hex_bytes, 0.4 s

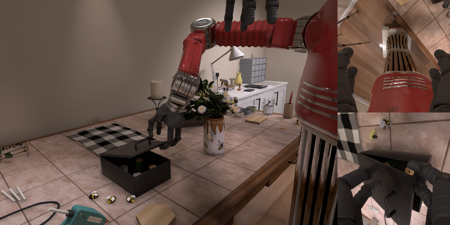R -37 302 766, -35 87 36, 61 50 -61, 45, tips 18 -30 147, 18 30 147, -18 30 147, -18 -30 146. L 155 -53 483, 0 100 0, 0 0 100, 126, tips 18 74 147, 18 -74 147, -18 -74 147, -18 74 147. Camera 448, -1 26 97, 100 2 0

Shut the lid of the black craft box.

7FF919932800800800A46800800800800800800800800800800800800800800800800800800000800800800800800800800800800800800800
